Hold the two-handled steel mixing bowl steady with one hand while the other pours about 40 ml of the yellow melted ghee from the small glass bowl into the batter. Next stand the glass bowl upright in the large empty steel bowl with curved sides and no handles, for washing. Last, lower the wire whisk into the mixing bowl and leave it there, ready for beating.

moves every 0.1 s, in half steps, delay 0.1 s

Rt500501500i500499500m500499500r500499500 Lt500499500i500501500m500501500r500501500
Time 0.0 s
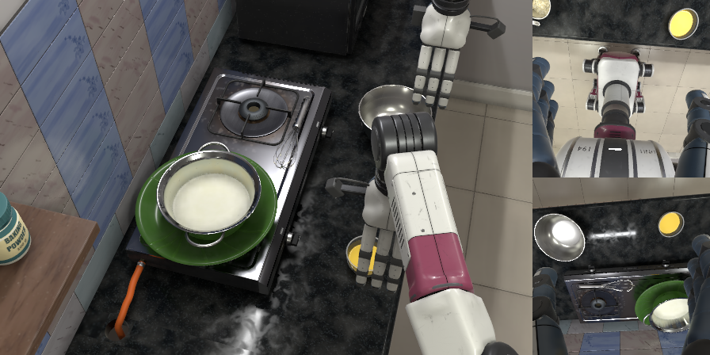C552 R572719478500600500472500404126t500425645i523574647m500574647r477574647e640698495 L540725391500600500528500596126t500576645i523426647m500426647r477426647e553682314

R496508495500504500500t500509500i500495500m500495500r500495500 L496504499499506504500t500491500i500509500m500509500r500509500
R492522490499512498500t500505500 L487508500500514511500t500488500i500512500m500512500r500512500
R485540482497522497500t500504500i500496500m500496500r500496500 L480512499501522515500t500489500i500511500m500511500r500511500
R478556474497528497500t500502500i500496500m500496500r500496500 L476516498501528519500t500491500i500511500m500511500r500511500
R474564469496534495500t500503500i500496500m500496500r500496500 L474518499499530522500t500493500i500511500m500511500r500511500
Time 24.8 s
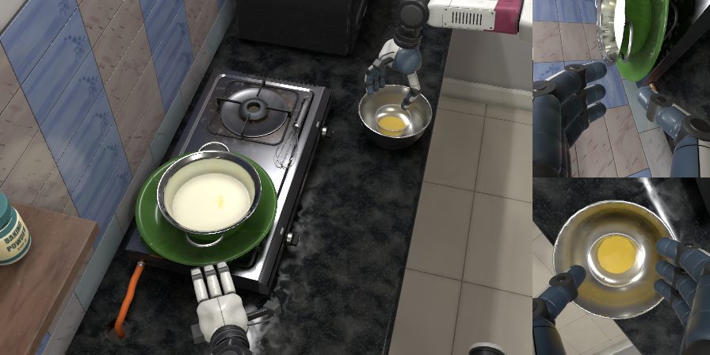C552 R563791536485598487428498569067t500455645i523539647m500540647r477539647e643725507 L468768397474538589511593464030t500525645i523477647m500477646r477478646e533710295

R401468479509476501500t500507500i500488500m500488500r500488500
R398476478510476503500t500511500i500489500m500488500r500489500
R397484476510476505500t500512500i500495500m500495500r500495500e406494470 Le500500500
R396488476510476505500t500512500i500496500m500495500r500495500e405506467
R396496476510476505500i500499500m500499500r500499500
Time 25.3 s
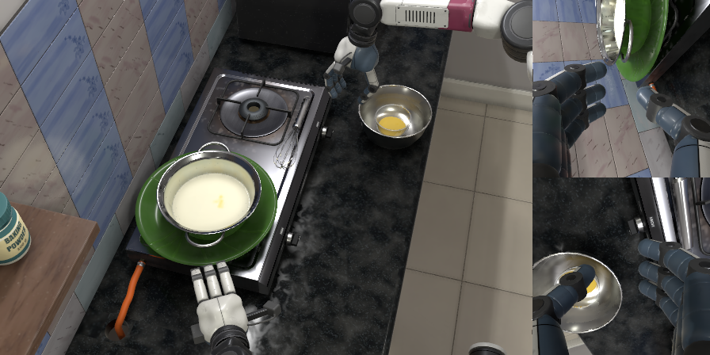C552 R533783530486599493413491549040t500468645i523525647m500525647r477525647e612718499 L468768397474538589511593464030t500525645i523477647m500477646r477478646e533710295

R397500476510476505500t500503499i500496499m500495499r500496499
R410508480508478505500t500503500i500499500m500499500r500499500
R422508484508482505500t500504499i500498500m500498500r500498500
R445506488506488504500t500510498i500496499m500496499r500496499
R463502492505492502500t500501500i500499500m500499500r500499500
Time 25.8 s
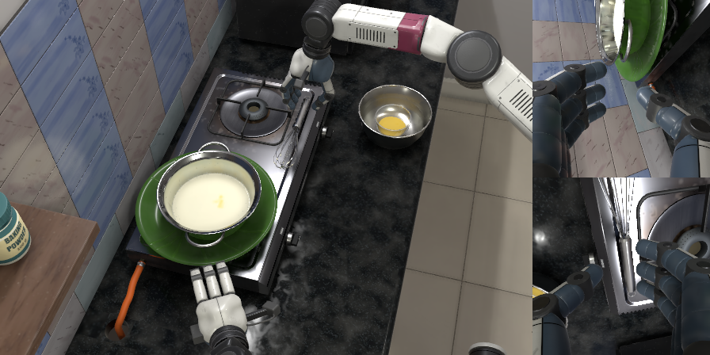C552 R511784524484599497406486531029t500475644i523522646m500522646r477522646e590725487 L468768398474538589511593464030t500525645i523477647m500477646r477478646e533710296

R482502496t500506498i500497499m500497499r500497499
R494502500501498502500t500499501i500502501m500502501r500502501
hold
hold
hold
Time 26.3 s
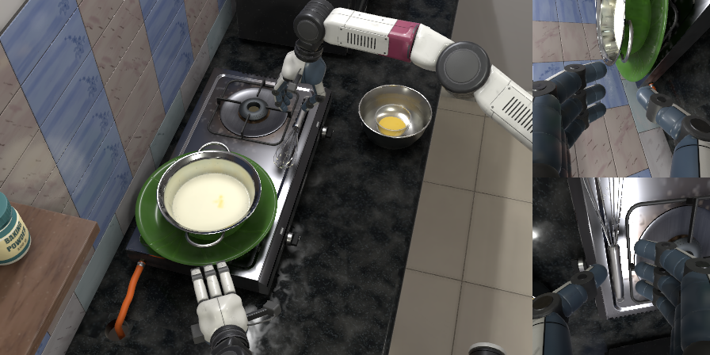C552 R509785524483598497406484529028t500476645i523522647m500522647r477522647e587727485 L468768397474538589511593464030t500525645i523477647m500477646r477478646e533710296

Rm500501500
hold
R501500502
hold
hold
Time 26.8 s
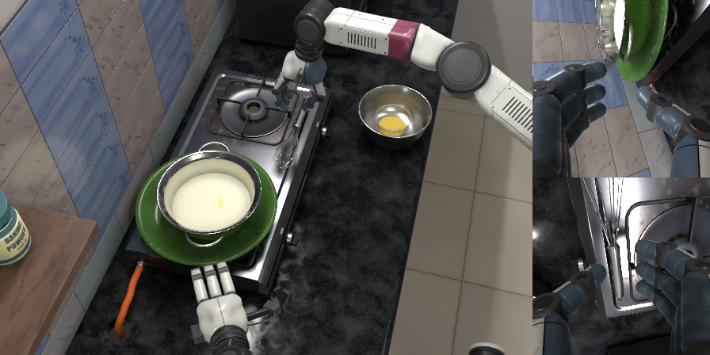C552 R509785524483598498406484529029t500476645i523522647m500522647r477522647e587727485 L468768397474538589511593464030t500525645i523477647m500477646r477478646e533710296

hold
R500516500
R500534500
R500550500500498500500
R500554500
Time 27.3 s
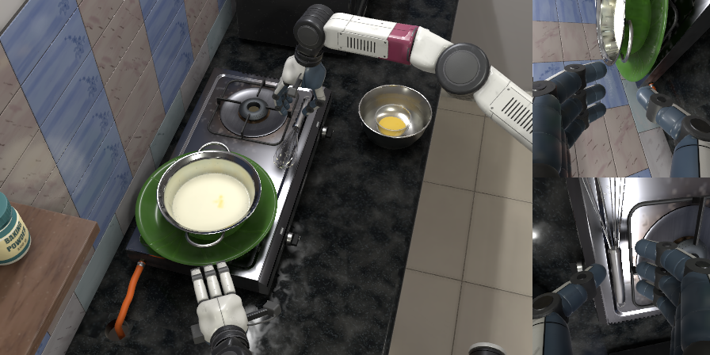C552 R509791524483598497405484529029t500476645i523522647m500523647r477522647e588729486 L468768398474538589511593464030t500525645i523477647m500477646r477478646e533710296

R500546500
R500536500
R500530500
R500530500
R500526500
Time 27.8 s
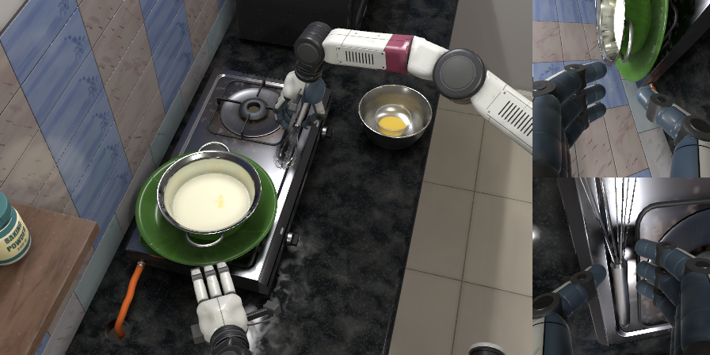C552 R509801524483598497405484528029t500476645i523522647m500523647r477522647e588733487 L468768397474538589511593464030t500525645i523477647m500477646r477478646e533710296

R500522500
R500514500
hold
hold
Rt500504500i500495500m500495500r500495500
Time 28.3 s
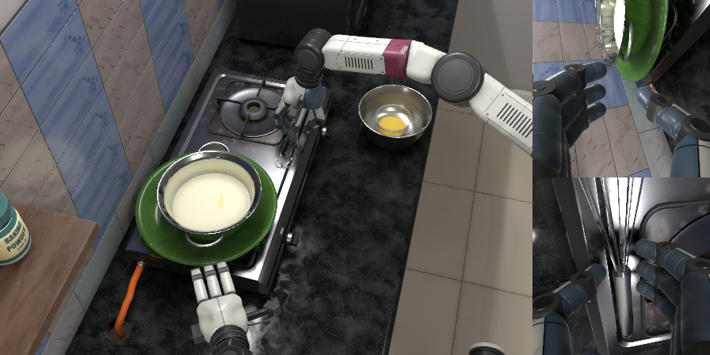C552 R509804524483598497405484528029t500476645i523522647m500523647r477522647e587735487 L468768397474538589511593464030t500525645i523477647m500477646r477478646e533710296

Rt500505500m500494500
Ri500494500r500494500
Rt500505500i500494500m500494500r500494500
Rt500505500i500494500m500494500r500494500
Rt500500501i500499500m500494500r500494500
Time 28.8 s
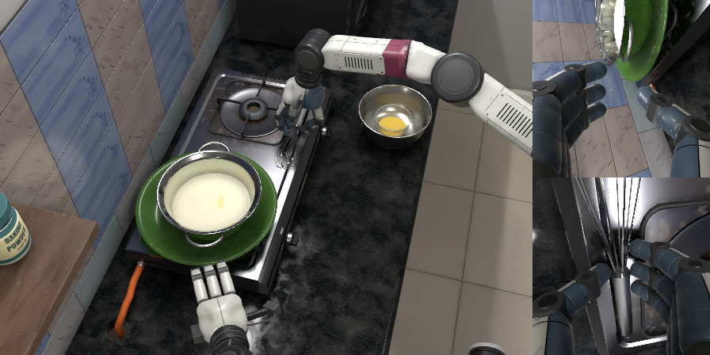C552 R509805524483598497405484528018t500481645i523516647m500516647r477516647e587735487 L468768397474538589511593464030t500525645i523477647m500477646r477478646e533710296

Rt500501499i500498499m500499499r500499499
Rt500509497i500494498m500496498r500496498
Rt500518492i500490496m500492496r500493496
Rt500523490i500488496m500489496r500489496
Rt500521490i500488495
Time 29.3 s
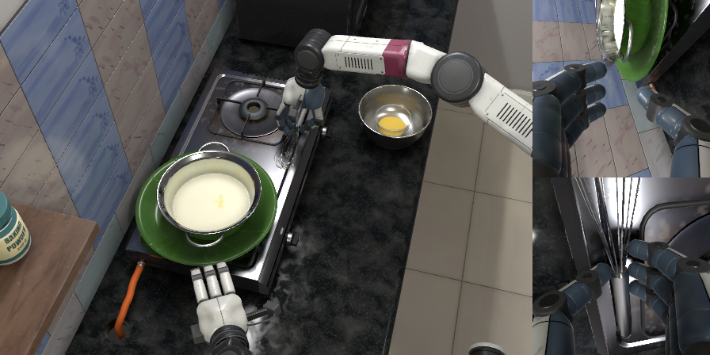C552 R509805524483598497405484528014t500482645i523515647m500514647r477514646e587735487 L468768397474538589511593464030t500525645i523477647m500477646r477478646e533710296

Rm500489496r500489496
Rt500520491i500487495
hold
hold
hold
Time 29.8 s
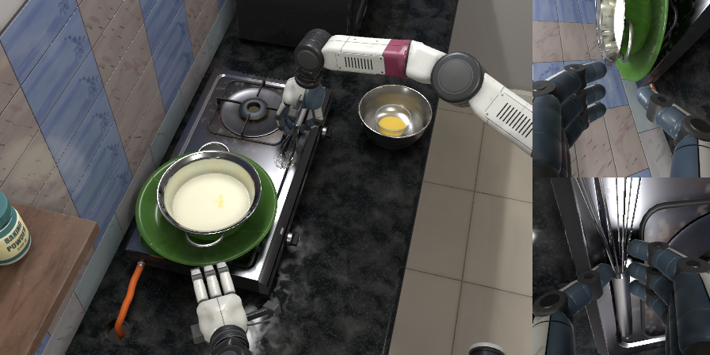C552 R509805524483598498405484528014t500483644i523515647m500514647r477514647e587735487 L468768397474538589511593464030t500525645i523477647m500477646r477478646e533710296

hold
hold
R501498497
hold
hold
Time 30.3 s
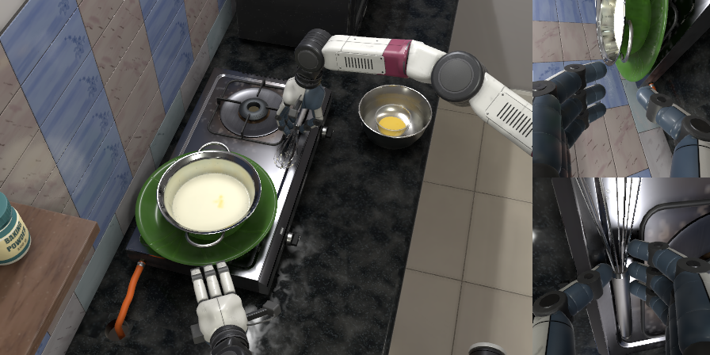C552 R509804524483598498405484528014t500483644i523515647m500514647r477514647e588734487 L468768398474538589511593464030t500525645i523477647m500477646r477478646e533710296

hold
R500478500
R500454500
R499432498
R498418494502498499500t500514494i500491497m500492497r500491496
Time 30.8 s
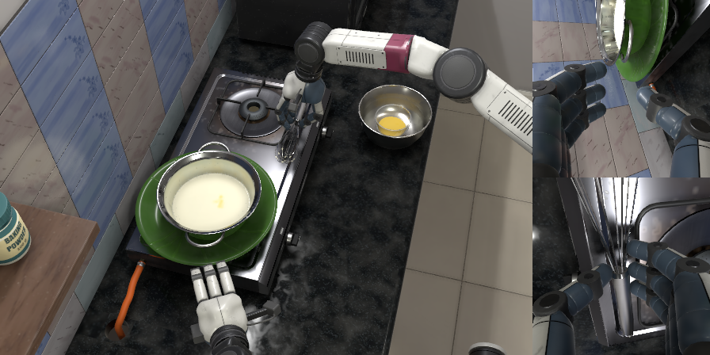C552 R509796524482598497405484528013t500483644i523514647m500514647r477514647e588730487 L468768397474538589511593464030t500525645i523477647m500477646r477478646e533710296

R490412484506500500500t500516494m500491497r500490497e503458490
R480412473509504501500t500518492i500490496m500490496r500489495
R470414458514506503500t500520491i500488496m500489496r500488495
R461418446518506504500
R453428434524508506500
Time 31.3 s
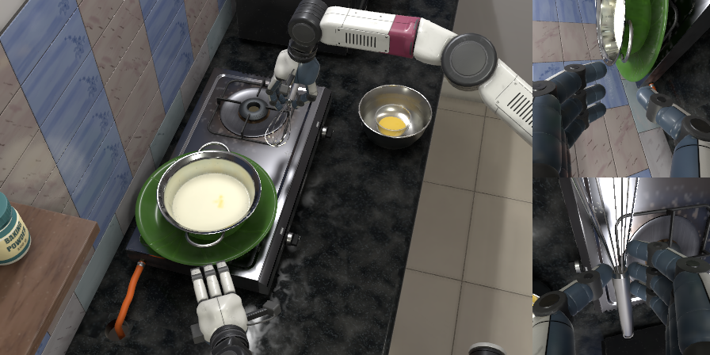C552 R503775517481598506407480529013t500483644i523514647m500514647r477514647e588720483 L468768398474538589511593464030t500525645i523477647m500477646r477478646e533710296

R445442426526508507500i500489496
R440462418528510507500
R436478413529510509500
R434492411529510509500e455490423
R436500413531510508500e451504418
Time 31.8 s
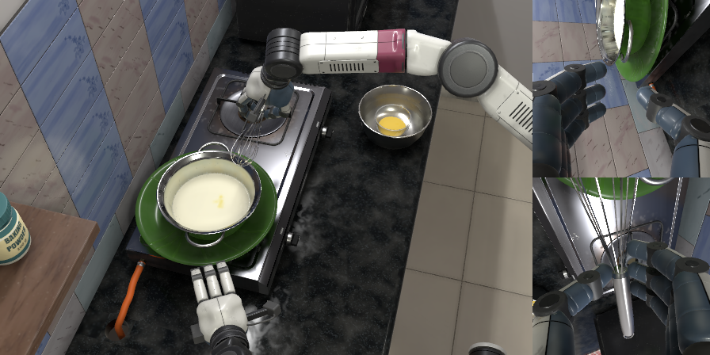C552 R486763494476591535411465530013t500483644i523514647m500514647r477514647e579707463 L468768397474538589511593464030t500525645i523477647m500477646r477478646e533710296

R441502421529510509500
R449500431524508508500
R461500446517506506500
R473502461514504503500
R484500480
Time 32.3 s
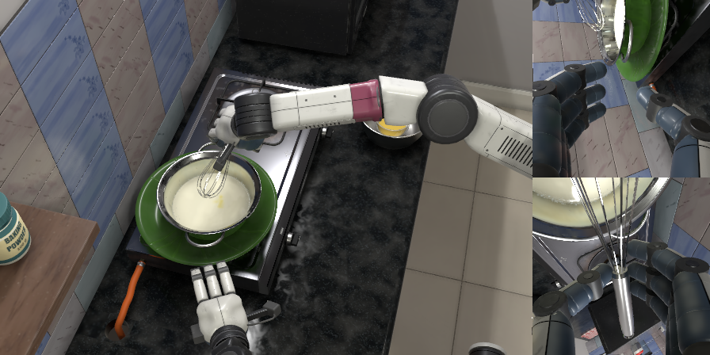C552 R474763478475580554416454528013t500483644i523514647m500514647r477514647e568713444 L468768397474538589511593464030t500525645i523477647m500477646r477478646e533710295

R493500494
hold
hold
R495520493
R491538488503502501500
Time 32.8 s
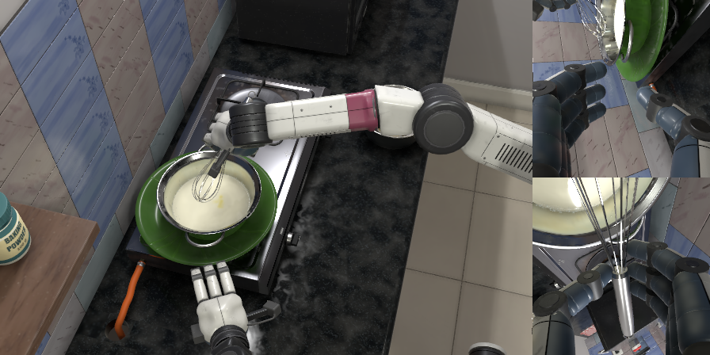C552 R472765477474580555416454528013t500483644i523514647m500514647r477514647e567714443 L468768397474538589511593464030t500525645i523477647m500477646r477478646e533710295

R488550483504504501500
R485552482
R488550483502502499500
R491542486502502499500
R493534488
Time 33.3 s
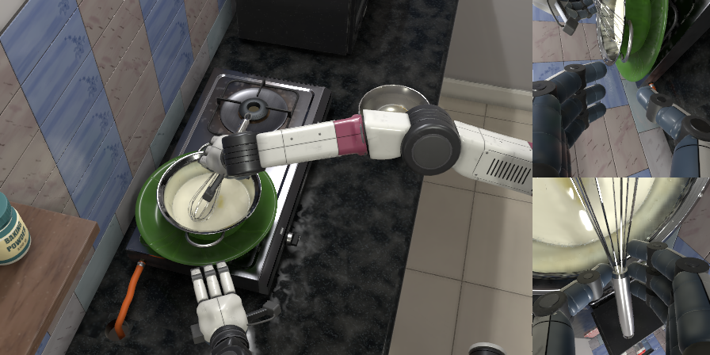C552 R469777473476578557417453529013t500483644i523514647m500514647r477514647e563722439 L468768398474538589511593464030t500525645i523477647m500477646r477478646e533710295

R494528489
R495522493
R496520495t500515494i500492497m500492497r500491497
R497512497t500505498i500497499m500497499r500497499
R499504498t500499500i500501500m500501500r500501500
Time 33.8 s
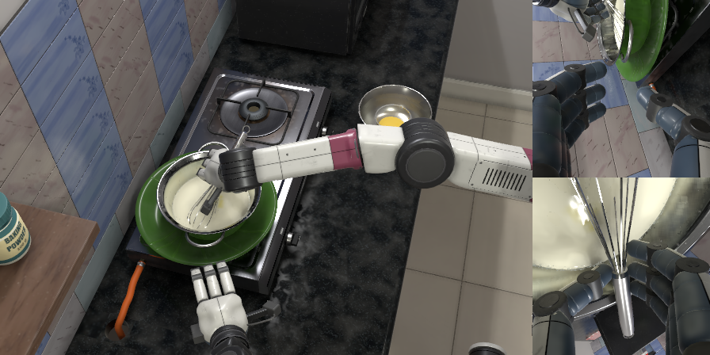C552 R468784471476578558417453529014t500482644i523514647m500514647r477514647e561728437 L468768397474538589511593464030t500525645i523477647m500477646r477478646e533710295

Rt500498500i500502500m500502500r500502500
Rt500497500i500503500m500503500r500503500
Rt500496500i500504500m500504500r500504500
Rt500495500i500506500m500506500r500505500
Rt500497500i500504500
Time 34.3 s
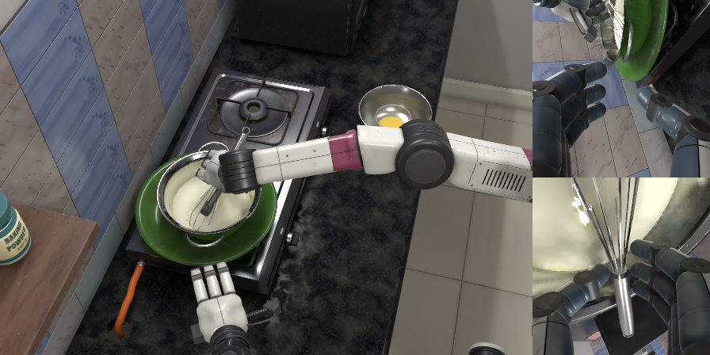C552 R468784471476578558417453529023t500478645i523519647m500519647r477519647e561728437 L468768397474538589511593464030t500525645i523477647m500477646r477478646e533710295

Rt500499500
hold
hold
hold
hold
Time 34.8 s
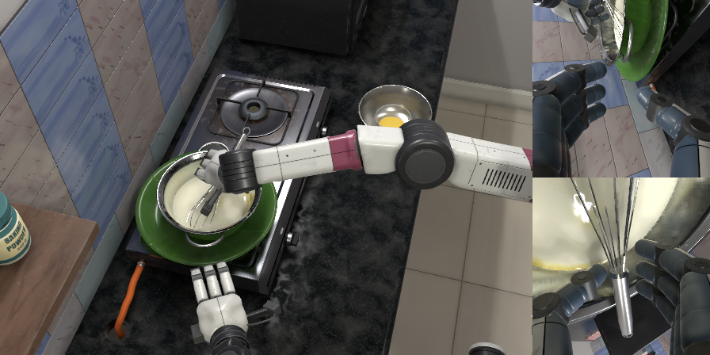C552 R468784471476578558417453529028t500477645i523521647m500522647r477521647e561728437 L468768397474538589511593464030t500525645i523477647m500477646r477478646e533710295

hold
hold
hold
hold
R504486492
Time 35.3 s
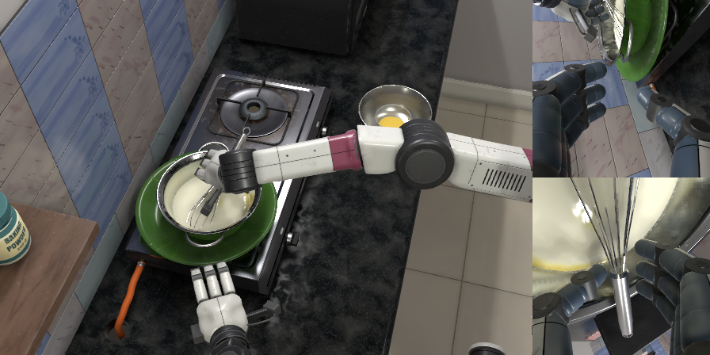C552 R468784471476578558417453529028t500477645i523521647m500522647r477521647e561728437 L468768397474538589511593464030t500525645i523477647m500477646r477478646e533710295

R506470483
R513456476
R522452473t500496500i500504499m500504499r500504499e518444502
R537450467t500488500i500513499m500512499r500513499e529424509
R553450464t500480500i500520500m500520500r500520500
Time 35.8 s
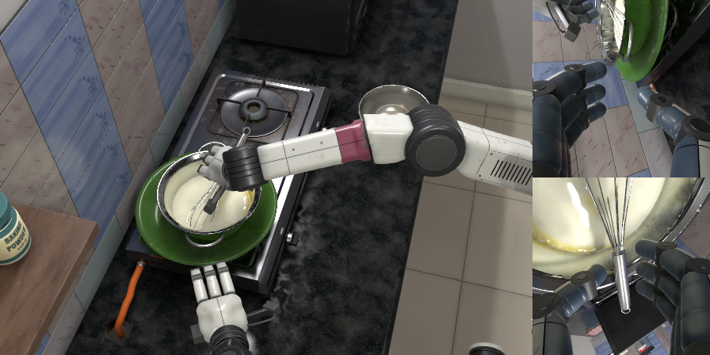C552 R472774466476578558417453529030t500475645i523523647m500523646r477523647e564719436 L468768397474538589511593464030t500525645i523477647m500477646r477478646e533710295

R567450461t500482500i500518500m500518500r500518500
R572450459
R569454462m500505500
R562462467
R548470474e538456499
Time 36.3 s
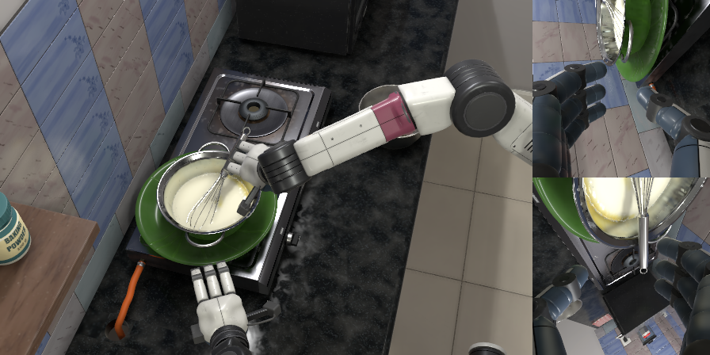C552 R491760454475578558417452528069t500456645i523542647m500543647r477542646e579691436 L468768397474538589511593464030t500525645i523477647m500477646r477478646e533710296

R534478481e526472501
R518488491e511488502
hold
hold
R498500501500502500500
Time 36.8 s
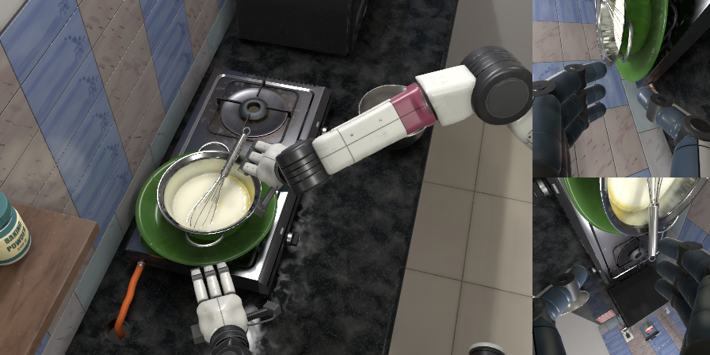C552 R495757452476578558417453529069t500456645i523543646m500543647r477543646e583688436 L468768397474538589511593464030t500525645i523477647m500477646r477478646e533710295

R500500500
hold
hold
hold
hold
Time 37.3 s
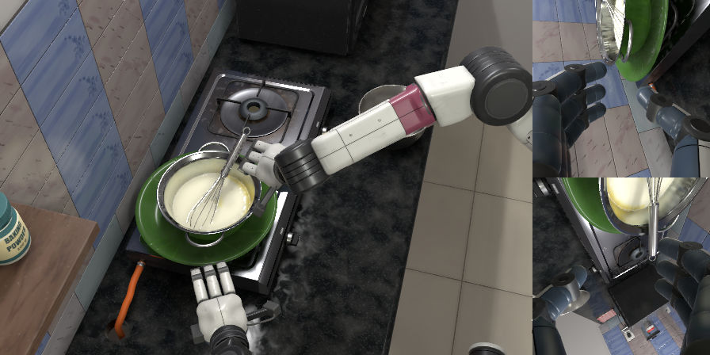C552 R495757452476578558417453530069t500456645i523543646m500543647r477543646e583688436 L468768397474538589511593464030t500525645i523477647m500477646r477478646e533710295

hold
hold
hold
hold
hold
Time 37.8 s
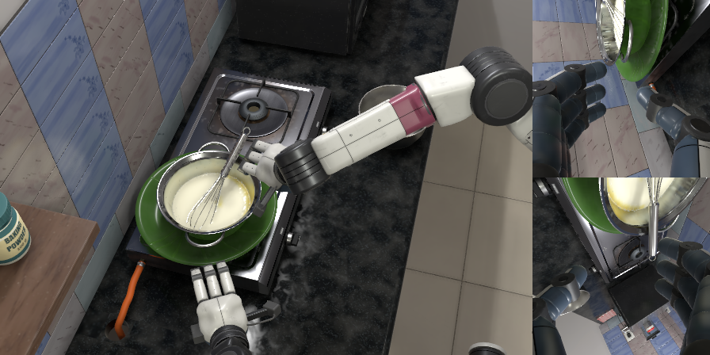C552 R495757452476578558417453530069t500456645i523543646m500543647r477543646e583688436 L468768397474538589511593464030t500525645i523477647m500477646r477478646e533710295

hold
hold
hold
hold
hold
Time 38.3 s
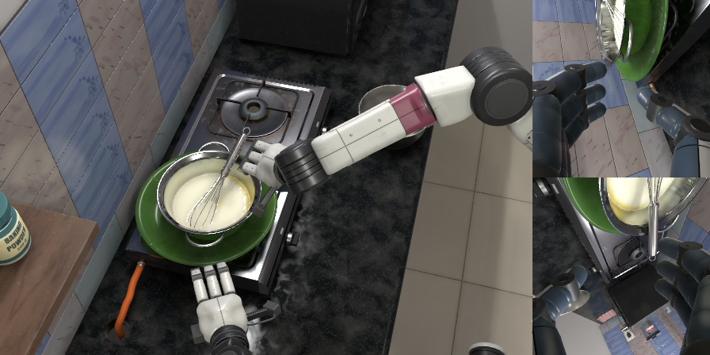C552 R495757452476578558417453530069t500456645i523543646m500543647r477543646e583688436 L468768397474538589511593464030t500525645i523477647m500477646r477478646e533710295

hold
hold
hold
hold
hold
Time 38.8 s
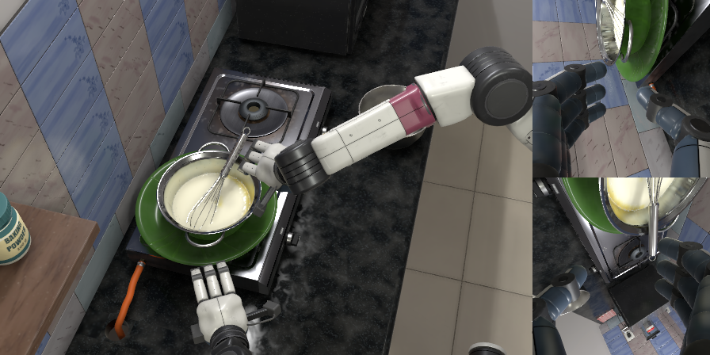C552 R495757452476578558417453530069t500456645i523543646m500543647r477543646e583688436 L468768397474538589511593464030t500525645i523477647m500477646r477478646e533710295

hold
hold
hold
hold
hold
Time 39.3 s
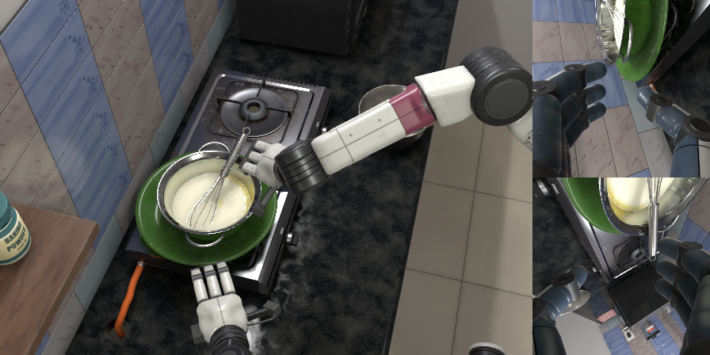C552 R495757452476578558417453530069t500456645i523543646m500543647r477543646e583688436 L468768397474538589511593464030t500525645i523477647m500477646r477478646e533710295

hold
hold
hold
hold
hold
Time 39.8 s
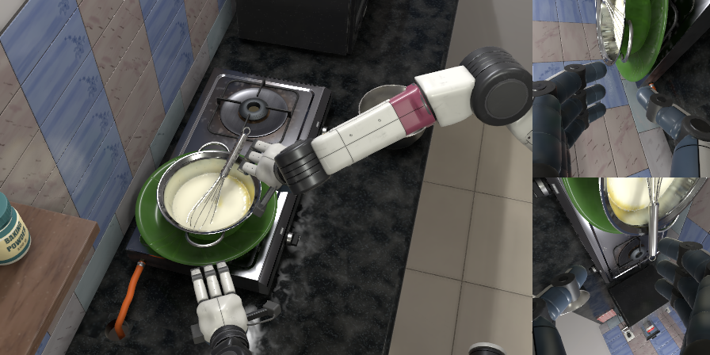C552 R495757452476578558417453530069t500456645i523543646m500543647r477543646e583688436 L468768397474538589511593464030t500525645i523477647m500477646r477478646e533710295

hold
hold
hold
hold
hold
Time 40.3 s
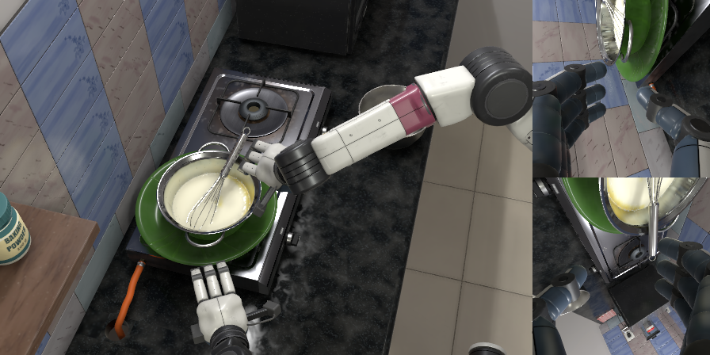C552 R495757452476578558417453530069t500456645i523543646m500543647r477543646e583688436 L468768397474538589511593464030t500525645i523477647m500477646r477478646e533710295

done
